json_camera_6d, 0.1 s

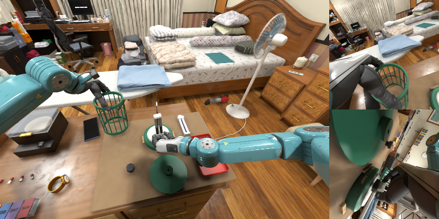R -20 110 571, -29 -31 90, -95 21 -24, 15, tips 15 25 124, 17 67 126, 7 44 71. L -232 -42 541, 37 60 71, 33 63 -70, 96, tips 15 16 121, 22 -109 123, 4 -107 125. Base. Head -17 42. Camera 535, 0 -75 -67
{"right": {"position": [-0.020, 0.110, 0.571], "rotation": [0.117, 0.928, 0.354, -0.948, 0.210, -0.238], "gripper": 0.015, "thumb": [0.015, 0.025, 0.124], "index": [0.017, 0.067, 0.126], "middle": [0.007, 0.044, 0.071]}, "left": {"position": [-0.232, -0.042, 0.541], "rotation": [0.867, -0.497, -0.032, 0.333, 0.627, -0.704], "gripper": 0.096, "thumb": [0.015, 0.016, 0.121], "index": [0.022, -0.109, 0.123], "middle": [0.004, -0.107, 0.125]}, "base": [0.000, 0.000, 0.000], "head": [-0.304, 0.729]}

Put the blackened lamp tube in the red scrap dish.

{"right": {"position": [-0.020, 0.109, 0.571], "rotation": [0.119, 0.928, 0.353, -0.948, 0.211, -0.236], "gripper": 0.001, "thumb": [0.019, 0.061, 0.109], "index": [0.022, 0.031, 0.108], "middle": [0.007, 0.044, 0.069]}, "left": {"position": [-0.232, -0.042, 0.541], "rotation": [0.867, -0.497, -0.032, 0.333, 0.627, -0.704], "gripper": 0.094, "thumb": [0.014, 0.002, 0.124], "index": [0.020, -0.094, 0.127], "middle": [0.006, -0.099, 0.126]}, "base": [0.000, 0.000, 0.000], "head": [-0.303, 0.729]}
